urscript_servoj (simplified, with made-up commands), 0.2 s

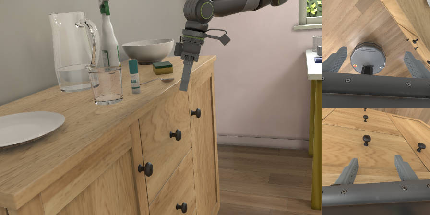R joints -20 45 109 38 -69 37, 335 -464 253, 27 -4 -96, 45 89 8, 70. L joints 66 -19 54 -1 -116 30, 609 -65 498, 0 0 -100, 0 -100 0, 110. Torso joints 858. Camera 725 379 462, -33 -90 -28, -92 37 -9
right: servoj([-0.3470, 0.7874, 1.8951, 0.6607, -1.2047, 0.6465])
right: rq_move(93)
left: servoj([1.1474, -0.3295, 0.9425, -0.0111, -2.0243, 0.5194])
left: rq_move(0)
set_torso([0.858])

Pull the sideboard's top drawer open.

right: servoj([-0.3700, 0.6587, 1.7571, 0.5460, -1.0222, 0.6854])
left: servoj([1.1488, -0.3293, 0.9390, -0.0107, -2.0222, 0.5199])
